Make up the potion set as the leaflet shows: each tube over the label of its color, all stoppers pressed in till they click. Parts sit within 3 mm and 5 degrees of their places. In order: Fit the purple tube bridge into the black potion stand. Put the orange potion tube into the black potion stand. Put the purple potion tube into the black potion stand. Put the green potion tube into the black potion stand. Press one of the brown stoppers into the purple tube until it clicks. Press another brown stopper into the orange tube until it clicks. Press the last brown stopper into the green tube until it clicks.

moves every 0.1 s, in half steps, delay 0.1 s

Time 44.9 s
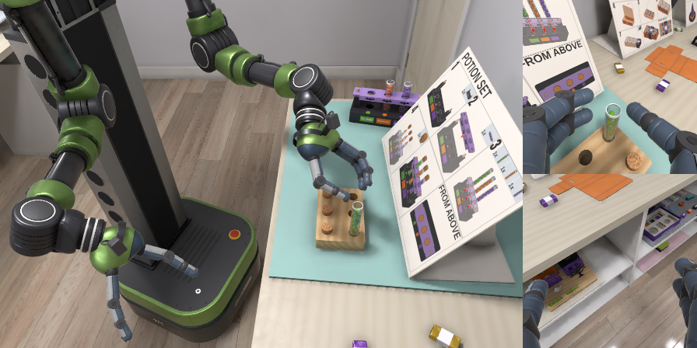C544 R446653333560562449435500424126t500425646i512574647m488574647e393619434 L535638379554544428420500441034t500526645i512475647m488475646e460618493

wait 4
L501500503
hold
hold
L501498503
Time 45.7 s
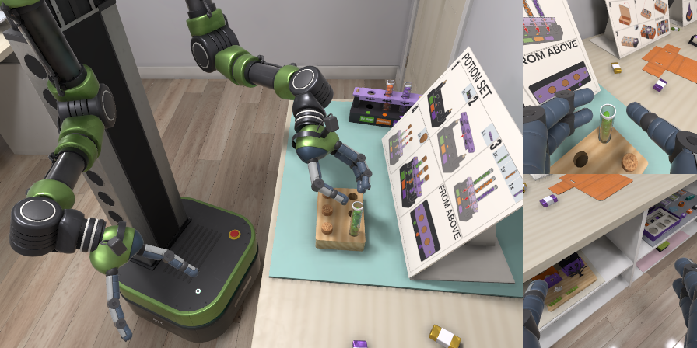C544 R446653333560562449435500424126t500425646i512574647m488574647e393619434 L534638378553544427419500441034t500526645i512475647m488475646e461618493

hold
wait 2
L501512498
L505528494
L507540490
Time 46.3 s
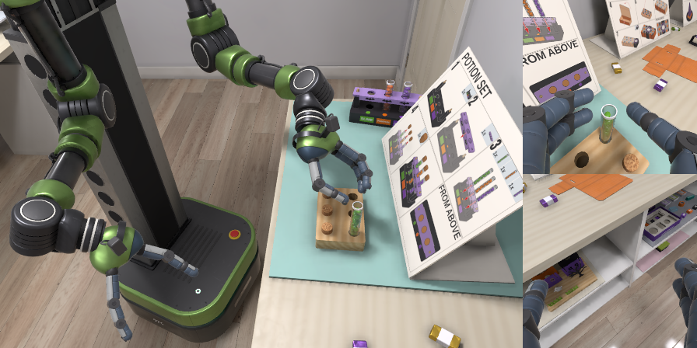C544 R446653333560562449435500424126t500425646i512574647m488574647e393619434 L535638378553544427419500441034t500526645i512475647m488475646e461618493

L508544488t500498500i500502500m500502500
L508542488t500497499i500503499
L507536490t500498500i500502500m500502500
L505524496t500497499i500503499m500502499
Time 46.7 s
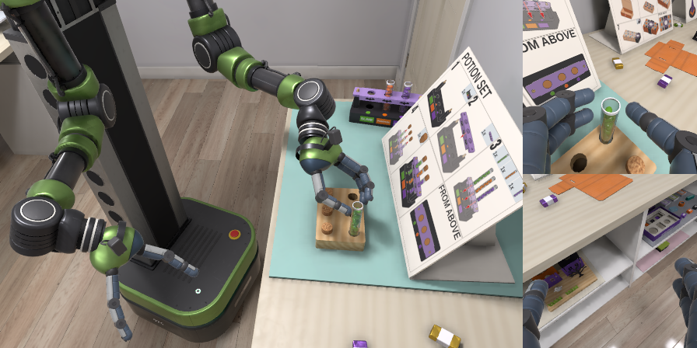C544 R446653333560562449435500424126t500425646i512574647m488574647e393619434 L536645376553544427419500441031t500525645i512476647m488476646e462617491

L501512498t500500501i500501500m500501500
Lt500497500i500503500m500503500
Lt500499501m500502501
Lt500496500i500504500m500504500
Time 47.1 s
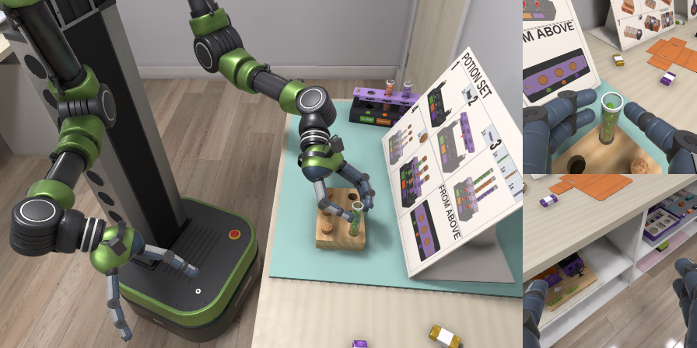C544 R446653333560562449435500424126t500425646i512574647m488574647e393619434 L537648375553544427419500441027t500523645i512479646m488478646e463617490

Lt500496500i500504500m500504500
Lt500495500i500504500m500505500
Lt500496500i500504500m500505500
Lt500497499i500502499m500502499
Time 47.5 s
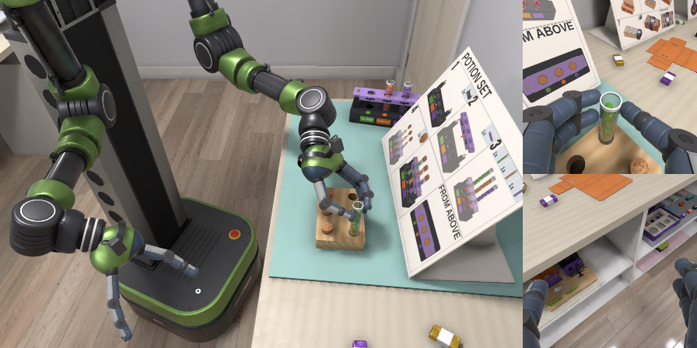C544 R446653333560562449435500424126t500425646i512574647m488574647e393619434 L537648375553544427419500441018t500518645i512483646m488482646e463617490

Lt500494497i500504498m500505497
Lt500490495i500507497m500508496
Lt500491496
Lt500492497m500509497
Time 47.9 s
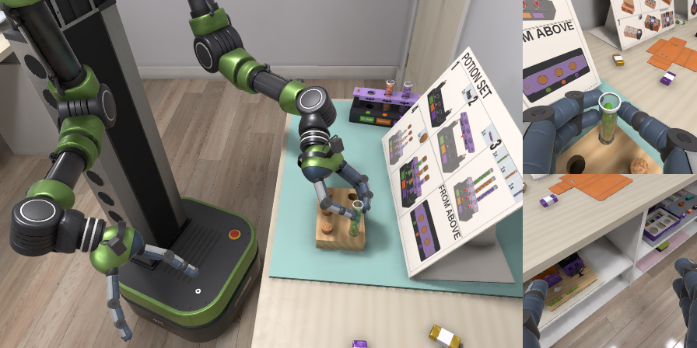C544 R446653333560562449435500424126t500425646i512574647m488574647e393619434 L537648375553544427419500441014t500515644i512485645m488483646e463617490

hold
hold
L499478502
L499454502
L499430506
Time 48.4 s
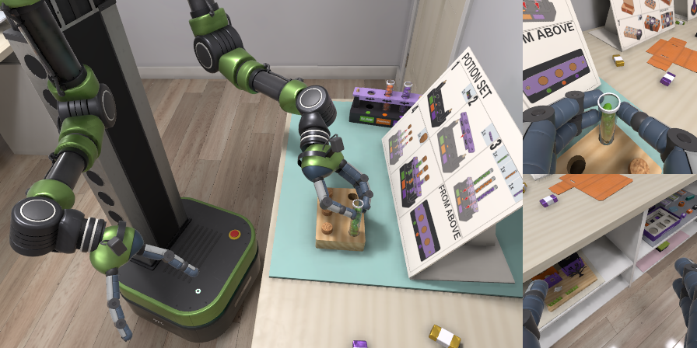C544 R446653333560562449435500424126t500425646i512574647m488574647e393619434 L537647375553544427419500441014t500515644i512485645m488483646e463617490

L502418514
L509422543500496500500
L518436574502492501500
L525458605502488501500
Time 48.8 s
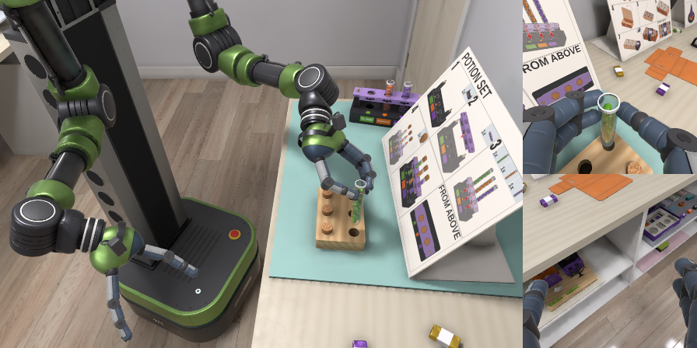C544 R446653333560562449435500424126t500425646i512574647m488574647e393619434 L537635379553544428420500441013t500515644i512485645m488483646e463617491

L531474624502486501500
L533484632500484500500
L534488635501484498500
L534490635501484498500
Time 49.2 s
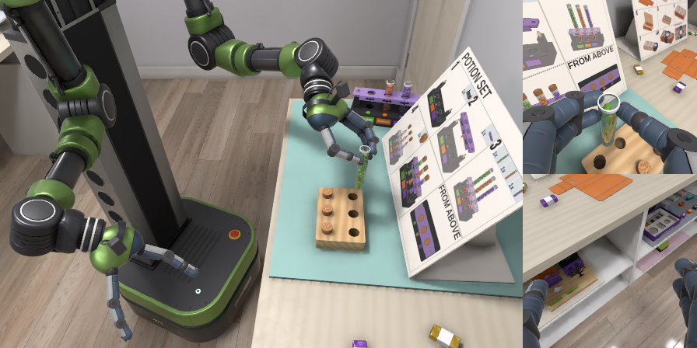C544 R446653333560562449435500424126t500425646i512574647m488574647e393619434 L542631398558545432424500435013t500515644i512485645m488483646e458620500

L533492636503484499500
L533492636502484501500
L533492636502484501500
L534490635502484501500
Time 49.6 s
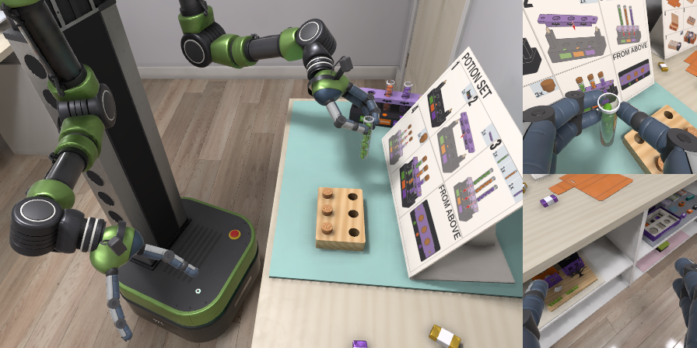C544 R446653333560562449435500424126t500425646i512574647m488574647e393619434 L548630420564545438430501428013t500515644i512485645m488484646e451621507

L534490635503484499500
L533490634503484499500
L533492636503484499500
L533492636502484501500
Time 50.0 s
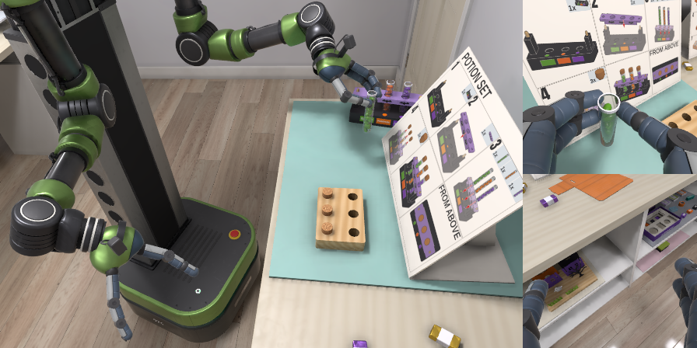C544 R446653333560562449435500424126t500425646i512574647m488574647e393619434 L554628442569546444436501423013t500515644i512485645m488484646e446622511

L533492634502484501500
L533492629502484501500
L530492621503486499500
L527492606503488499500
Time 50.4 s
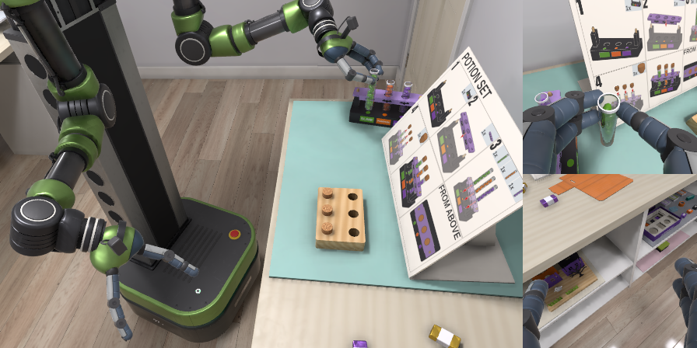C544 R446653333560562449435500424126t500425646i512574647m488574647e393619434 L559627464573547450443502418013t500515644i512485645m488484646e445622512

L523492591503490499500
L521494583502490501500
L518494574502490501500
L511496553
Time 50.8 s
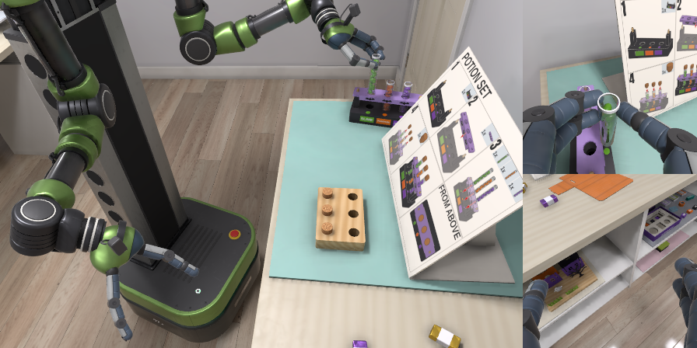C544 R446653333560562449435500424126t500425646i512574647m488574647e393619434 L563626479576547455448503415013t500515644i512485645m488484646e447622513

hold
L501498512
hold
hold
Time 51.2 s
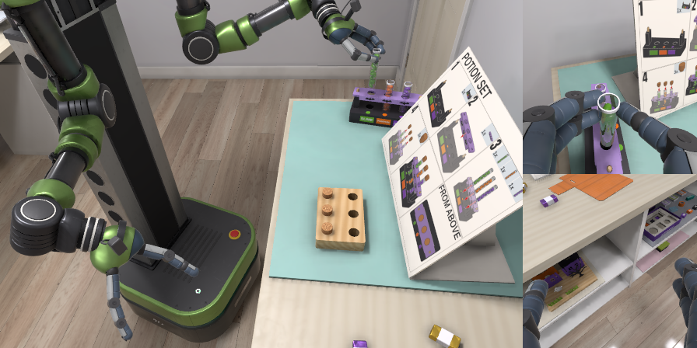C544 R446653333560562449435500424126t500425646i512574647m488574647e393619434 L564626484577548457450503414013t500515644i512485645m488484646e448622513

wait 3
L496498498
hold
hold
Lt500493498i500507498m500510497
hold
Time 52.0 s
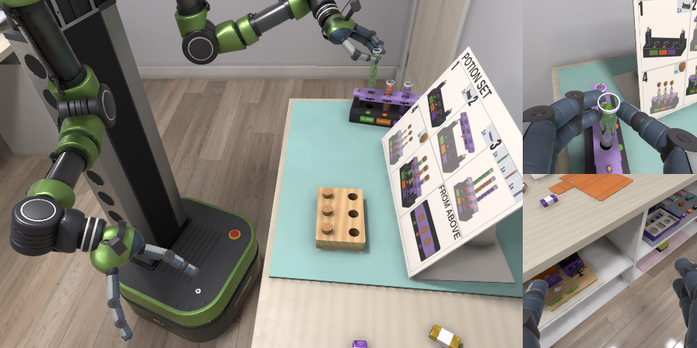C544 R446653333560562449435500424126t500425646i512574647m488574647e393619434 L564626484577548457450503414013t500515644i512485645m488484646e448622513

hold
hold
L497512501499500497500
L498526499500500496500
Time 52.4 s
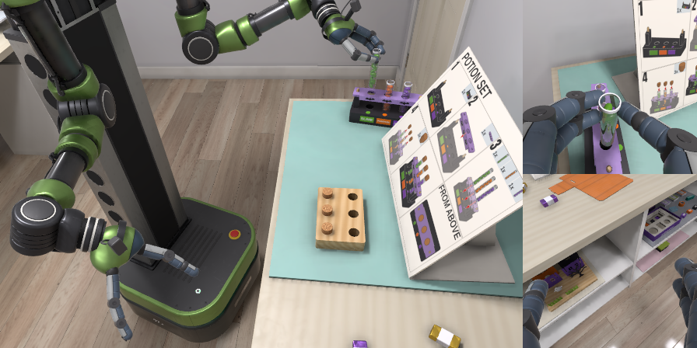C544 R446653333560562449435500424126t500425646i512574647m488574647e393619434 L564626484577548457450503414013t500516644i512486645m488484646e448622513

L498538499500500496500
L498542499
L497544501
L497544501
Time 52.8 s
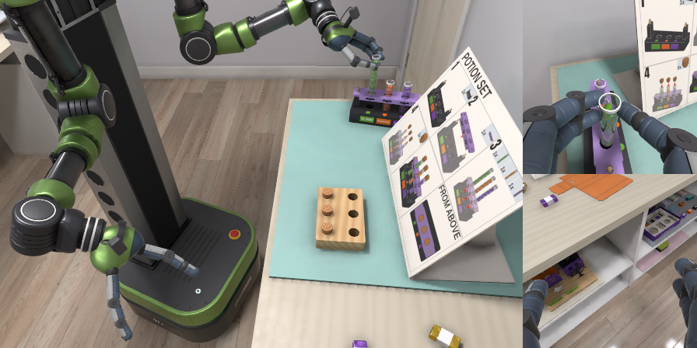C544 R446653333560562449435500424126t500425646i512574647m488574647e393619434 L564631483578546457450504414013t500516644i512486645m488484646e446622513

L497544501
L497544501
L497544501
L497544501
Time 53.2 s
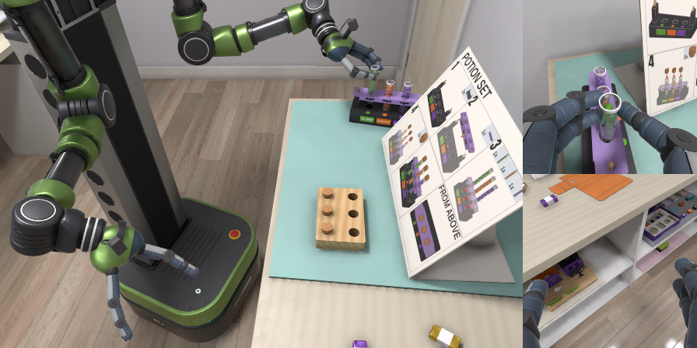C544 R446653333560562449435500424126t500425646i512574647m488574647e393619434 L564638483578546457450504414013t500516644i512486645m488484646e445622513

L497542501
L497538501
L497526501
hold
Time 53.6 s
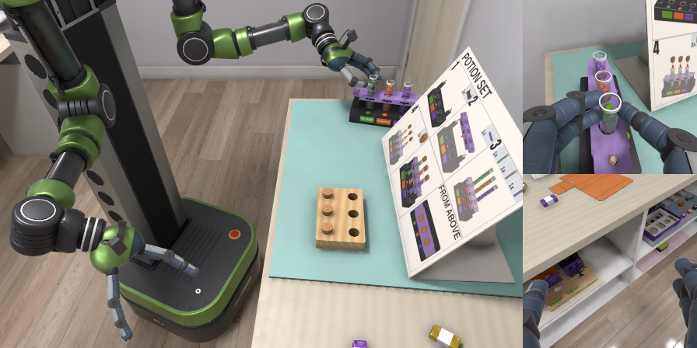C544 R446653333560562449435500424126t500425646i512574647m488574647e393619434 L564646483578546457450504414013t500516644i512486645m488484646e444622512

hold
hold
hold
Lt500494498i500504499m500507498
Lt500498499i500501499m500502499
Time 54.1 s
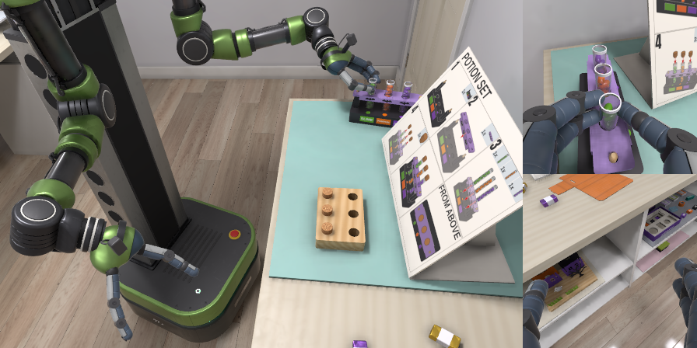C544 R446653333560562449435500424126t500425646i512574647m488574647e393619434 L564647483578546457450504414013t500516644i512486645m488484646e444622512

Lt500501500i500499500m500499500
Lt500502500i500498500m500498500
Lt500503500i500497500m500497500
Lt500503500i500497500m500497500
Li500497500
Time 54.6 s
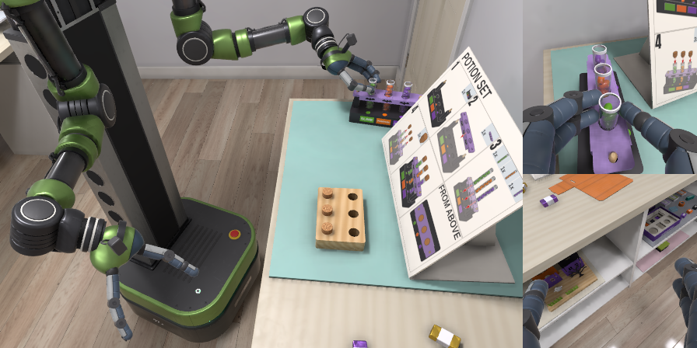C544 R446653333560562449435500424126t500425646i512574647m488574647e393619434 L564647483578546457450504414019t500519644i512483646m488481646e444622512

Lt500502500i500496500m500498500
L497496501t500505501i500494501m500495500
L491478504t500505501i500494501
L485456503502500501500i500496501
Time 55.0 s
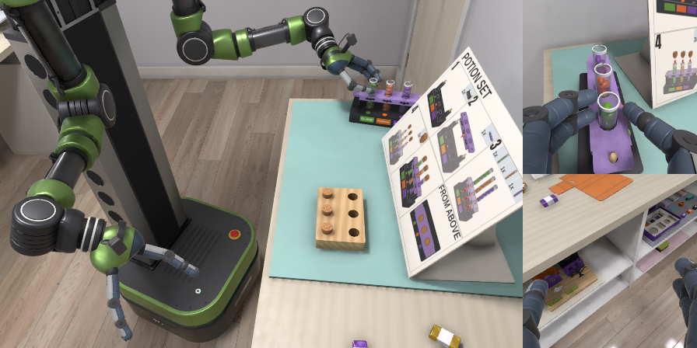C544 R446653333560562449435500424126t500425646i512574647m488574647e393619434 L564647483578546457450504414028t500523645i512478646m488477646e444622512

L471430490504500506500
L463416467509502514500
L456416437515502523500
L454426411518504530500
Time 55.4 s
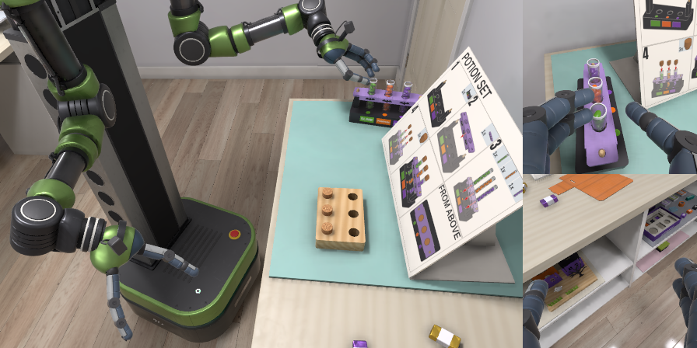C544 R446653333560562449435500424126t500425646i512574647m488574647e393619434 L560637481575551458449504414033t500525645i512476647m488475646e442622512

L450446391523504534500
L450466382524504537500
L448490379526504538500
L448510379523504539500
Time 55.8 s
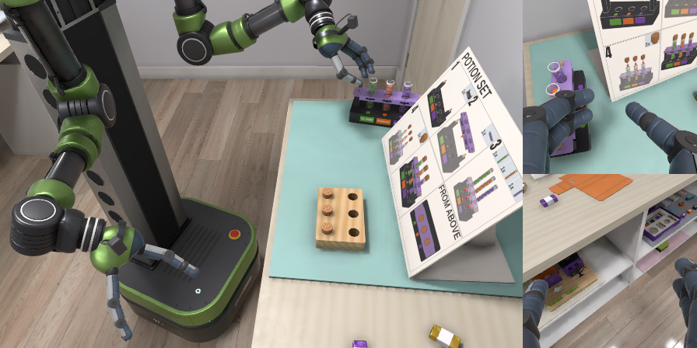C544 R446653333560562449435500424126t500425646i512574647m488574647e393619434 L552629464563569464447505415033t500525645i512476647m488475646e446622512

L448526379523504539500
L448536379523506539500
L449544381524506537500
L449548381524506537500
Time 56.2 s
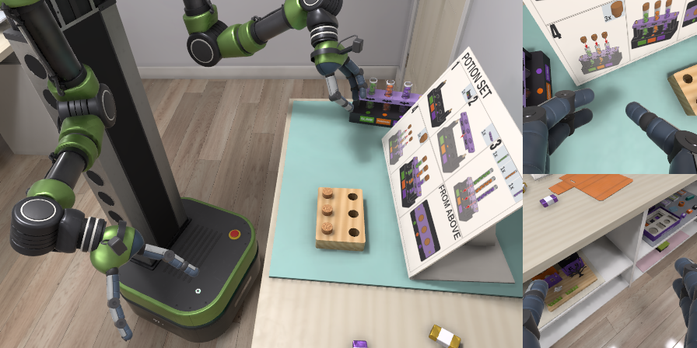C544 R446653333560562449435500424126t500425646i512574647m488574647e393619434 L544634444546585474444504417033t500525645i512476647m488475646e455621507

L450550382522504536500
L450548382522504536500
L450548382522504536500
L450548382522504536500
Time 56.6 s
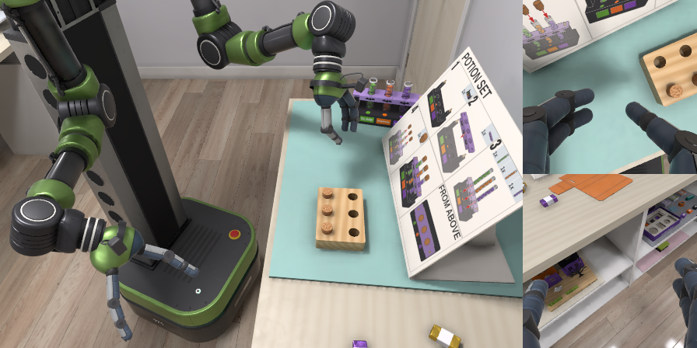C544 R446653333560562449435500424126t500425646i512574647m488574647e393619434 L536643425527595485441503419033t500525645i512476647m488475646e464618497

L453546390520504535500
L458542402518504531500
L463534418516504526500
L470526435512504520500
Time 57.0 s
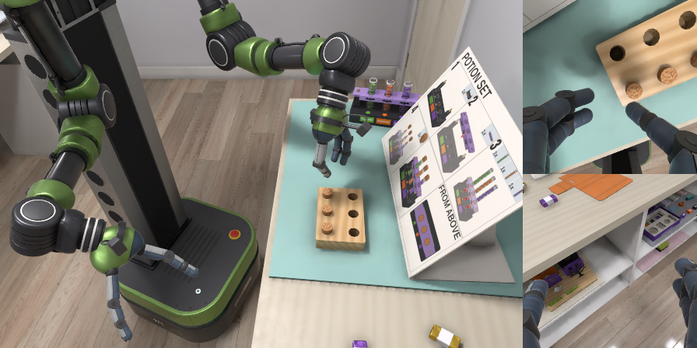C544 R446653333560562449435500424126t500425646i512574647m488574647e393619434 L529651408508600496439501421033t500525645i512476647m488475646e473612484

L481516459507502513500
hold
L496502494
hold
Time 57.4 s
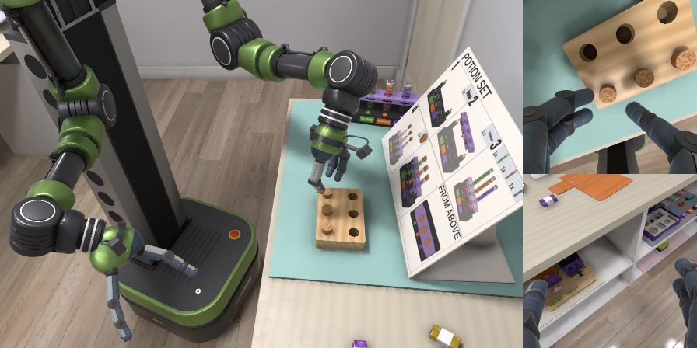C544 R446653333560562449435500424126t500425646i512574647m488574647e393619434 L526653401500600500438501421033t500525645i512476647m488475646e477608477

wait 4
L501500503
hold
hold
hold
L499516502
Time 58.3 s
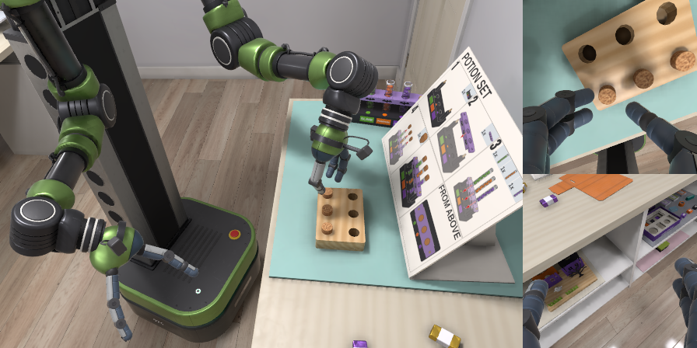C544 R446653333560562449435500424126t500425646i512574647m488574647e393619434 L526654401500600500438500421033t500525645i512476647m488475646e477608476

L499534502t500498500i500502500m500503500
L498548504t500496499i500504499
L498548504t500498500i500502500
L498534504t500495498i500504499m500503499
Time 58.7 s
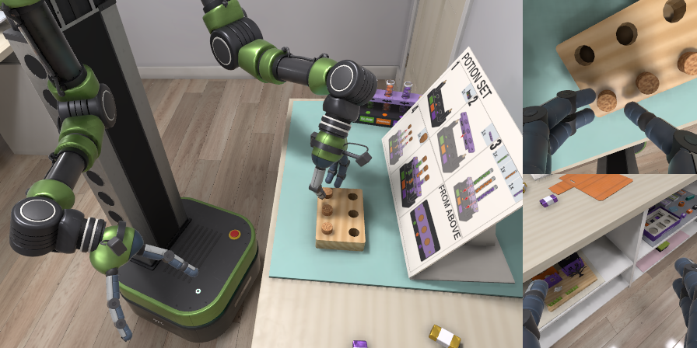C544 R446653333560562449435500424126t500425646i512574647m488574647e393619434 L526659401500600500438500421028t500523645i512478646m488477646e477608477

L499518502t500501500i500500501m500500501
Lm500500501
Lt500498501i500503500m500503500
Li500505500m500505500
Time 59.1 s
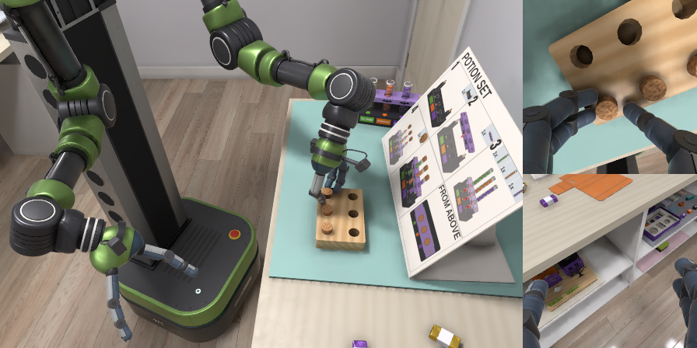C544 R446653333560562449435500424126t500425646i512574647m488574647e393619434 L526662401500600500438500421027t500523645i512479647m488479647e477608477

Li500505500
Lt500496500i500505500m500505500
Lt500495500i500505500m500505500
Li500505500m500501500
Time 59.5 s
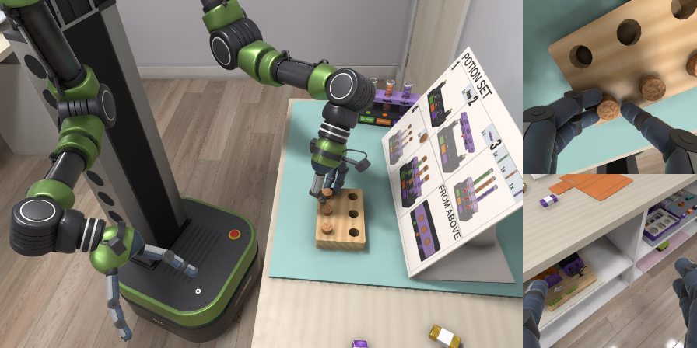C544 R446653333560562449435500424126t500425646i512574647m488574647e393619434 L526662400500600500438500421018t500519645i512484647m488483647e477608477

Lt500499500i500501500m500501500
Lt500493498i500506498m500506498
Lt500486494i500511495m500512495
Lt500481491i500515493m500516493
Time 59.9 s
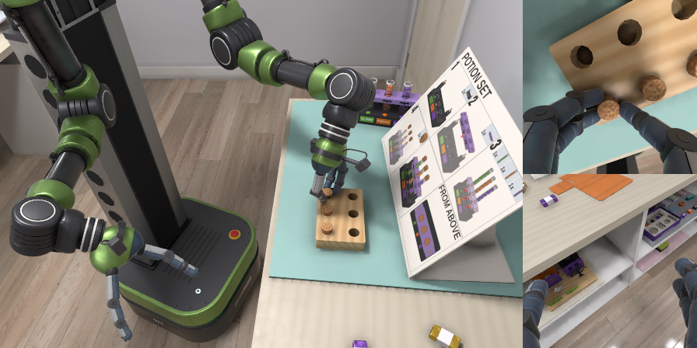C544 R446653333560562449435500424126t500425646i512574647m488574647e393619434 L526662401500600500438500421015t500517645i512485647m488484647e477608477

Lm500515494
Li500514494m500515494
Lt500484493
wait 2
L498476504
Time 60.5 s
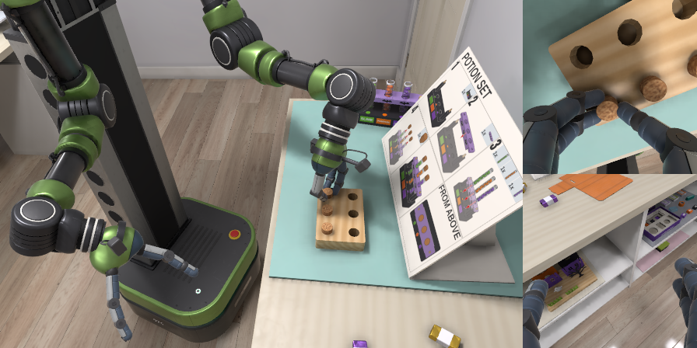C544 R446653333560562449435500424126t500425646i512574647m488574647e393619434 L526662401500600500438500421012t500515644i512486646m488485646e477608477

L504452509500496500500
L527436534500486500500
L552436565500472500500
L572446591500462500500
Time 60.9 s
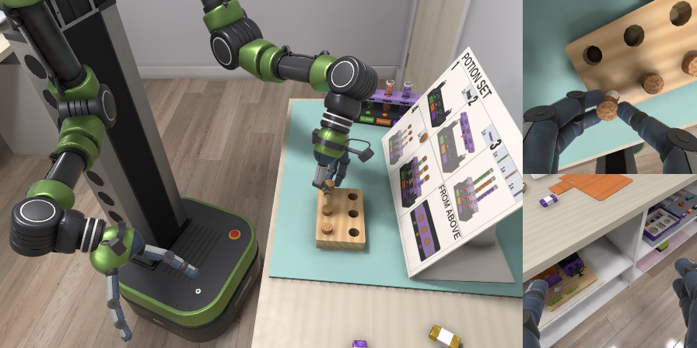C544 R446653333560562449435500424126t500425646i512574647m488574647e393619434 L528655403500600500441500419012t500515644i512486646m488485646e477608478

L585456606500454500500
L590462614500452500500
L593466617500450500500
L594466616500450500500
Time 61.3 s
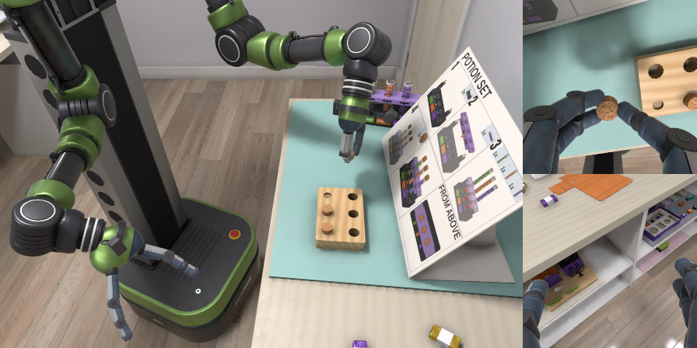C544 R446653333560562449435500424126t500425646i512574647m488574647e393619434 L541648420500600500463500407012t500515644i512486646m488485646e479610485

L594466616500450500500
L594466616500452500500
L594466616502452501500
L594466616503450499500
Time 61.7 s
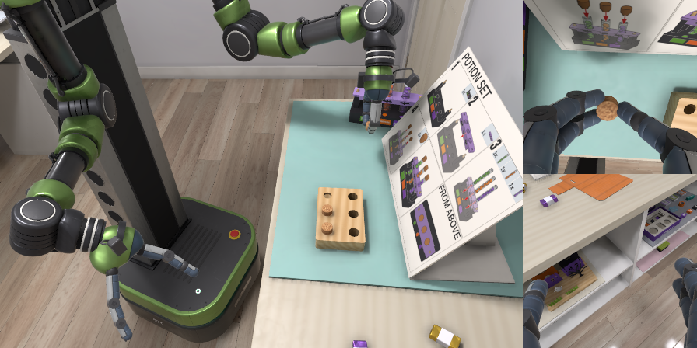C544 R446653333560562449435500424126t500425646i512574647m488574647e393619434 L557643438500600499490499401012t500515644i512486646m488485646e483611492

L594466616503450499500
L593468617501450498500
L590466614501452498500
L580470602501458498500
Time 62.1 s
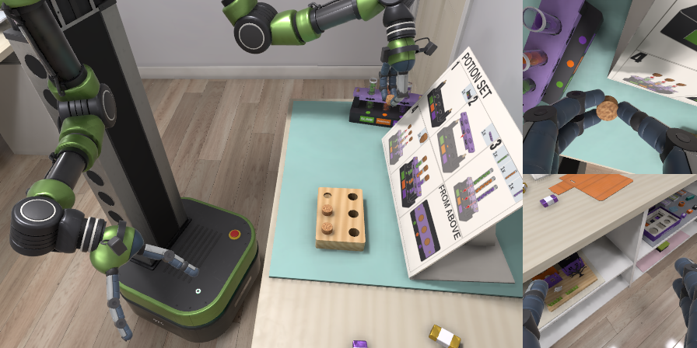C544 R446653333560562449435500424126t500425646i512574647m488574647e393619434 L572638457500600500518500402012t500515644i512486646m488485646e489608497

L568474587501464498500
L559478573500468500500
L550480564500472500500
L535486545500480500500
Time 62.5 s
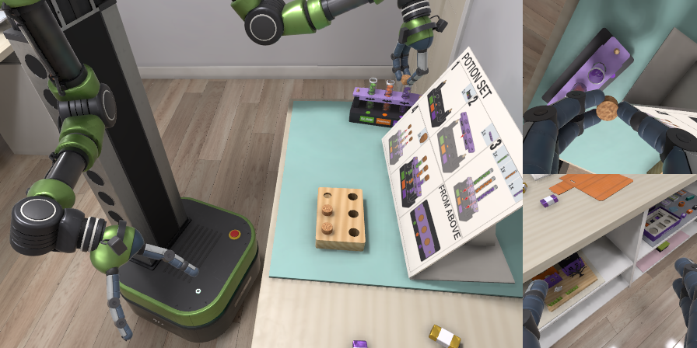C544 R446653333560562449435500424126t500425646i512574647m488574647e393619434 L583634471500600500538500407012t500515644i512486646m488485646e495605502

L519492525
L506496510501496498500
hold
hold
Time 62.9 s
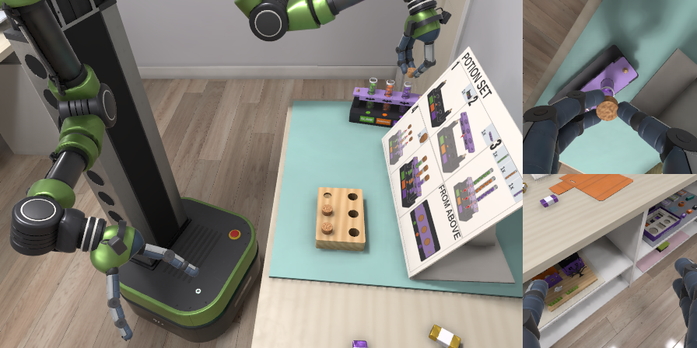C544 R446653333560562449435500424126t500425646i512574647m488574647e393619434 L587633475500600500544500410012t500515644i512486646m488485646e498604504

hold
hold
hold
L496498498
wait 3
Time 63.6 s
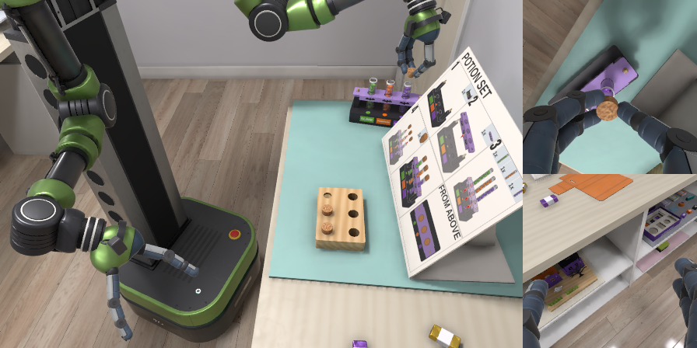C544 R446653333560562449435500424126t500425646i512574647m488574647e393619434 L587633475500600500544500410012t500515644i512486646m488485646e498604504

hold
L497512501
L496524503499500497500
L496530503
L496526503
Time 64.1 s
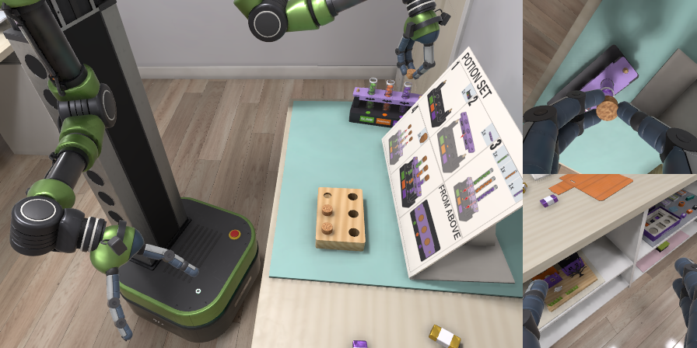C544 R446653333560562449435500424126t500425646i512574647m488574647e393619434 L587635475500600500543500410012t500515644i512486646m488485646e497604504

L497522501
L497520501
L497520501i500515494m500516493
L497520501
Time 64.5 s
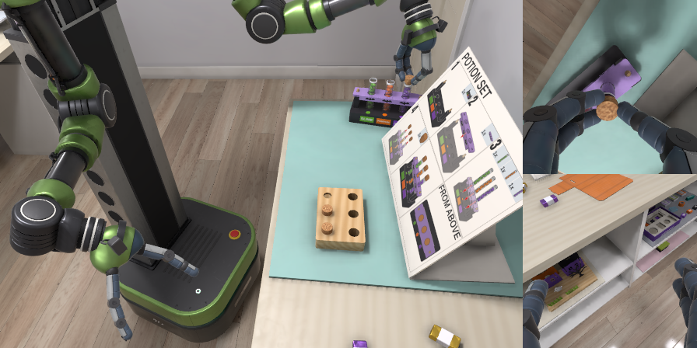C544 R446653333560562449435500424126t500425646i512574647m488574647e393619434 L586639475501600500544499410012t500515644i512486646m488485646e496605504

L497522501
L497526501
L497526501
hold
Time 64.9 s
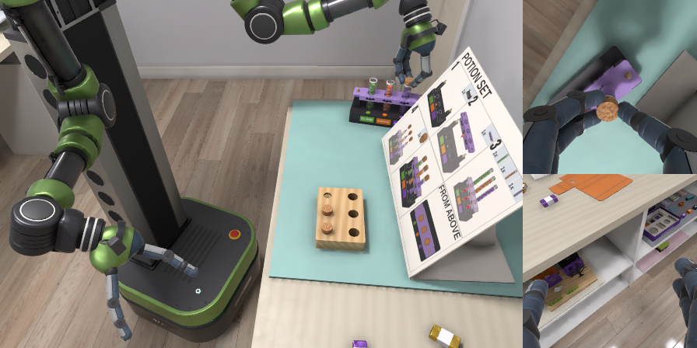C544 R446653333560562449435500424126t500425646i512574647m488574647e393619434 L587640475502600500544499410012t500515644i512487646m488486646e495606504

Li500514495m500514495
hold
hold
L497510501t500492497i500507498m500507498
L497500501t500501500i500501500m500501500
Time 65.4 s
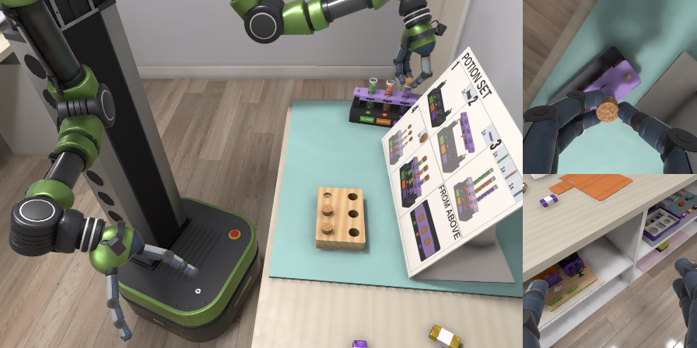C544 R446653333560562449435500424126t500425646i512574647m488574647e393619434 L587641475502600500544499410012t500515644i512487645m488485645e495605504

L497498501t500501500i500499500m500499500
Lt500502500i500497500m500497500
Li500498500m500498500
Lt500500499i500499500m500499500
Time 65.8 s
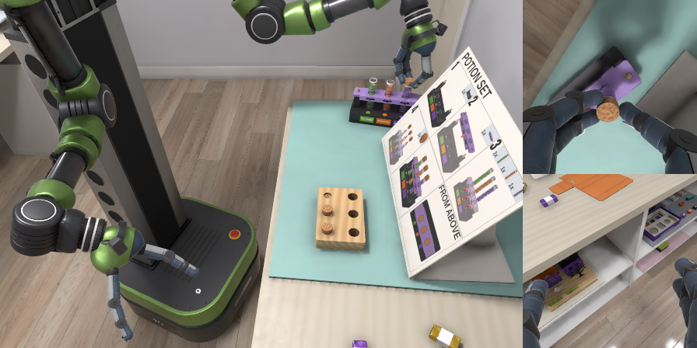C544 R446653333560562449435500424126t500425646i512574647m488574647e393620434 L587641475501600500544499410017t500518644i512484646m488483646e496605504

Lt500503500i500497500m500497500
Li500496500m500496500
Lt500502500i500497500m500497500
L498496499t500503501i500495500m500496500
